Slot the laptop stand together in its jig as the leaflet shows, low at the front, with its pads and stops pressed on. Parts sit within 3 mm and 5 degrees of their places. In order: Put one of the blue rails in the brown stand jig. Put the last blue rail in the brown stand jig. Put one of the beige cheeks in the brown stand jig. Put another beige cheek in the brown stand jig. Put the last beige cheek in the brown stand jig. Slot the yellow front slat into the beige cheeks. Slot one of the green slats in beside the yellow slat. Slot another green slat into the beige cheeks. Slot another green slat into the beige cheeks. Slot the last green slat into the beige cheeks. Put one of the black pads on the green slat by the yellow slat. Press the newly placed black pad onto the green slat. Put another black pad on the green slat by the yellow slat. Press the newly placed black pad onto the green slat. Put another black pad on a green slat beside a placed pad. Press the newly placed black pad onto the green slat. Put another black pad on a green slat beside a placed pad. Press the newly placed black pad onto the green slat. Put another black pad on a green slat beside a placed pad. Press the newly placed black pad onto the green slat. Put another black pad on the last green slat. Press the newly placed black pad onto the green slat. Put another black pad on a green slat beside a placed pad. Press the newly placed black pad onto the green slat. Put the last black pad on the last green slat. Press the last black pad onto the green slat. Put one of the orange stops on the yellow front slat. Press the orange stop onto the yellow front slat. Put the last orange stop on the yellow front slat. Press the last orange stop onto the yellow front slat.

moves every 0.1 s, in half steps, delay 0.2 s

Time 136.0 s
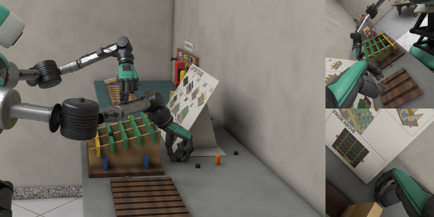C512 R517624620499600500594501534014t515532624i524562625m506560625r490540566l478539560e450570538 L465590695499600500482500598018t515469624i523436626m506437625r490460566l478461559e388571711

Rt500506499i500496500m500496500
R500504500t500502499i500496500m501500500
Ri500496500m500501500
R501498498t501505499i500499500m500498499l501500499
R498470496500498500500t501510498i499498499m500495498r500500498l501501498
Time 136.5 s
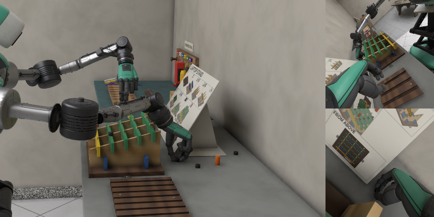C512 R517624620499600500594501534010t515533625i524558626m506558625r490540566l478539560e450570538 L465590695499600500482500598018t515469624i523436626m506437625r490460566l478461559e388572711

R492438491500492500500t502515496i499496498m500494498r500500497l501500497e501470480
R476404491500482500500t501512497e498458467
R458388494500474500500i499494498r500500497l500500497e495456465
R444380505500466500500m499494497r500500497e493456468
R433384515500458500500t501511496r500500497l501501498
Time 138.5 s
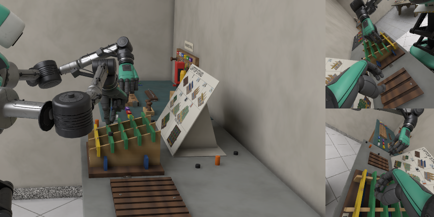C512 R458596632498600500518500598007t515535624i524557625m506556625r490542556l478542551e448564525 L465590695499600500482500598018t515469624i523436626m506437625r490460566l478461559e388572711

hold
R500504500
R500508500
R500512500
R500514500
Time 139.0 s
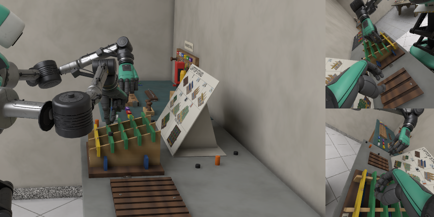C512 R458597632498600500518501598007t515535624i524557625m506556625r490542556l478542551e448564526 L465590695499600500482500598018t515469624i523436626m506437625r490460566l478461559e388572711

hold
hold
hold
Rt500506498i499497499m500498499
Rt500499500i500499500m500499500
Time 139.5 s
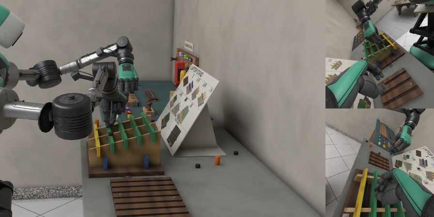C512 R458598632498600500518501598007t515535624i524557625m506556625r490542556l478542551e448565526 L465590695499600500482500598018t515469624i523436626m506437625r490460566l478461559e388572711

Ri500501500m500501500
Rt500499500i500502500m500502500
Rt500499500i500503500m500503500
Rt500498500
hold
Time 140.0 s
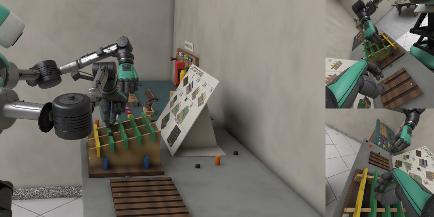C512 R458598632498600500518501598012t515533624i524560625m506558625r490542556l478542551e448565526 L465590695499600500482500598018t515469624i523436626m506437625r490460566l478461559e388572711

Rt500499500i500501500m500502500r500500503l500499503
R500492500t500497500i500504500m500505500r500499504
R501480498r500497504l501498506
R502476491m500504500r500499505l500499503
R504484477l500500503
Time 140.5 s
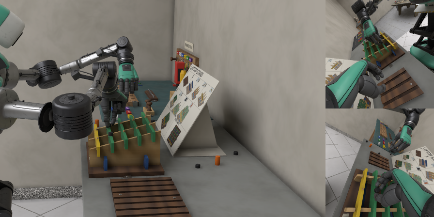C512 R458598632498600500518501598018t515530624i524563625m506563625r490542559l478541554e448565526 L465590695499600500482500598018t515469624i523436626m506437625r490460566l478461559e388572711

R506494471r500500504l500500502
R504504480r500500502
R502512491r500500502e498498490
R501520498l500500501
R500524500r500500501
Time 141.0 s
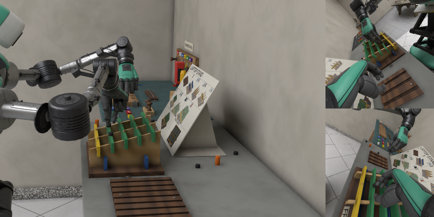C512 R459596628498600500518501598022t515529624i524565625m506565625r490540565l478540558e447565522 L465590695499600500482500598018t515469624i523436626m506437625r490460566l478461559e388572711

R500528497i500502501
R501530496l501499501
Ri500505502
hold
Ri500506502
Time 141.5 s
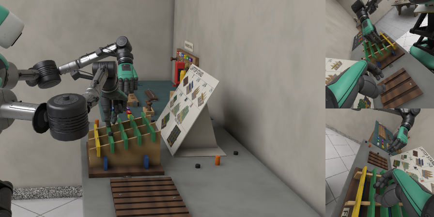C512 R459596628499600502518498598020t515528624i523562624m506565625r490540566l479539559e447565521 L464590695499600500482500598018t515469624i523436626m506437625r490460566l478461559e388572711

Ri500507503
R502532494i501508503
R504536495i501508503
R503538497i501509503
hold
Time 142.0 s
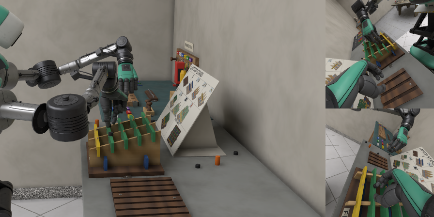C512 R459597628499600503518497598021t515528624i523563624m506565625r490540566l479539560e447565521 L464590695499600500482500598018t515469624i523436626m506437625r490460566l478461559e388572711

Ri501510503
Ri501511503
hold
R501526496494500501500i502512503
R501504498497500500500i502513503
R504482501500502500500
R512460502500506500500
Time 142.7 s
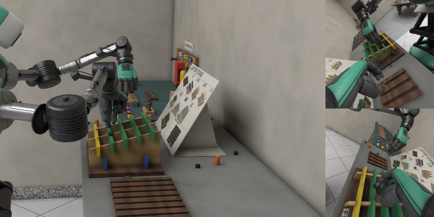C512 R459596628499600503518497598021t515528624i523564625m506565625r490540566l479539560e447566520 L464590695499600500482500598018t515469624i523436626m506437625r490460566l478461559e388572711

R532448496498512499500i500498500
R563452487498518499500i499492498
R593464479497524500500i499492498e501476508
R617476475497528500500i499495499e503480513
R628490471497530500500e503488513
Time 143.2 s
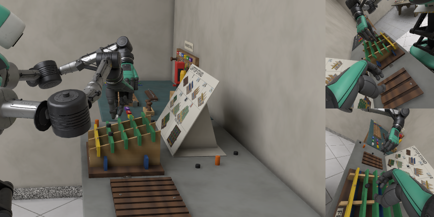C512 R466588627499600503526497597025t515528624i525571627m506565625r490540566l479539560e447562522 L465590695499600500482500598018t515469624i523436626m506437625r490460566l478461559e388572711

R631508468500532500500i500499500e506498518
R630524465498536499500
R624546463498540499500
R616564461498542499500
R606578461498542499500
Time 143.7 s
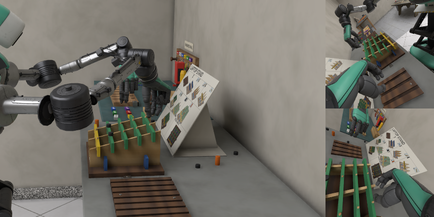C512 R501588619499600501554500584022t514528624i524565626m506565625r490540566l479539560e449560527 L465590695499600500482500598018t515469624i523436626m506437625r490460566l478461559e388571711

R593586463498542499500
R581588466498540499500e505522522
R567584470498536499500e505520522
R555570475500530500500
R537550484501522498500
